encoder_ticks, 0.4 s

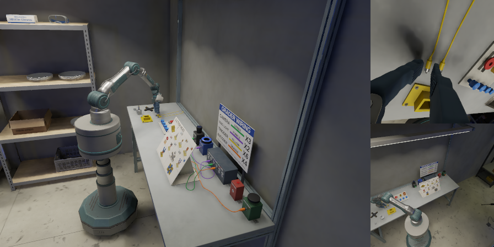R joints -55 58 76 -19 58 -144, 444 466 43, 12 -31 -94, 49 -81 33, 21. Torso joints 281. Base. Camera 615 -1714 957, 4 90 -43, 100 -3 3
1426,2705,2913,1833,2713,408,21,281,0,0,2048

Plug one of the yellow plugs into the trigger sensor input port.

1433,2728,2916,1823,2683,416,16,281,0,0,2048
